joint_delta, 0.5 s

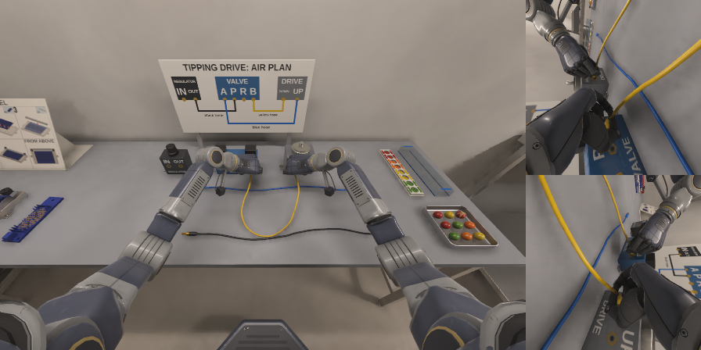R joints 27 50 -47 63 68 -61 -95, 658 -126 38, 60 1 -80, -1 100 1, 0, tips 19 38 103, 20 52 105, 7 45 63, -10 42 56, -22 41 51. L joints 15 48 -41 63 57 -58 -87, 661 50 39, 61 0 -79, 0 100 0, 0, tips 18 -39 104, 19 -55 106, 7 -44 64, -10 -41 57, -21 -40 52. Torso joints 574. Base. Head 0 46. Camera 106 -1 588, 70 0 -71, 0 -100 0

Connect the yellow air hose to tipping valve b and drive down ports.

R478522512447515517474500t502524487i505478486m500500500r499501499l501500500 L488519509457515516477501t503477486i505522484m500500499r499498499l500499499 B500500500 E499500
